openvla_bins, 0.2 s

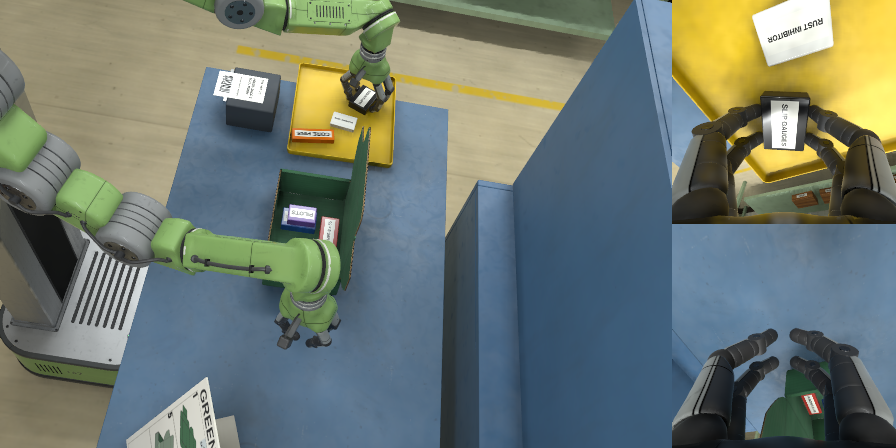R -51 191 1183, -5 51 86, -90 -39 18, 12, tips 19 -14 146, 18 14 146, -18 15 146, -18 -14 146. L 73 -314 1628, -7 50 86, -85 -49 21, 48, tips 19 33 146, 18 -31 147, -18 -31 147, -18 32 147. Base. Camera 2064, 13 -50 -85

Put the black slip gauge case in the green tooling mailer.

128 128 128 128 128 128 26 128 128 128 128 128 128 128 128 128 128 128 128 128 128 128 128 128 128 61 128 117 125 128 141 124 128 141 124 128 115 124 128 128 128
